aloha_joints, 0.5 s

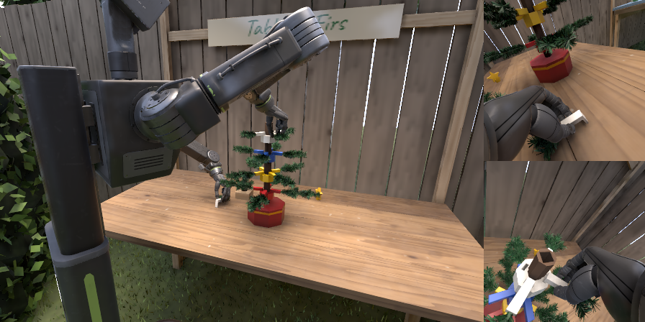R joints 126 26 -120 113 72 -70 113, 530 -66 361, 10 12 -99, 94 -35 6, 7, tips 12 27 105, 20 46 106, 5 48 105, -8 37 47, -18 35 43. L joints 64 45 -103 68 138 -49 -67, 469 201 27, -36 -17 -92, -41 91 -1, 7, tips 13 -28 105, 20 -48 106, 5 -49 105, -8 -34 53, -18 -33 48. Torso joints 709. Base. Camera -164 -704 541, 62 73 -29, 77 -64 0
[1.112, 0.783, -1.797, 1.189, 2.414, -0.852, -1.161, 0.09, 0.013, -0.028, 0.105, 0.020, -0.048, 0.106, 0.005, -0.049, 0.105, -0.008, -0.034, 0.053, -0.018, -0.033, 0.048, 2.195, 0.453, -2.089, 1.977, 1.259, -1.216, 1.976, 0.09, 0.012, 0.027, 0.105, 0.020, 0.046, 0.106, 0.005, 0.048, 0.105, -0.008, 0.037, 0.047, -0.018, 0.035, 0.043, 0.709, 0.000, 0.000, 0.000]

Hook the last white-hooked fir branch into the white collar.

[1.165, 0.830, -1.811, 1.275, 2.382, -0.841, -1.090, 0.00, 0.015, -0.045, 0.098, 0.018, -0.039, 0.102, 0.005, -0.042, 0.102, -0.008, -0.034, 0.050, -0.017, -0.034, 0.044, 2.193, 0.453, -2.090, 1.980, 1.255, -1.215, 1.980, 0.13, 0.011, 0.025, 0.105, 0.020, 0.048, 0.106, 0.005, 0.050, 0.105, -0.008, 0.037, 0.046, -0.018, 0.035, 0.043, 0.709, 0.000, 0.000, 0.000]
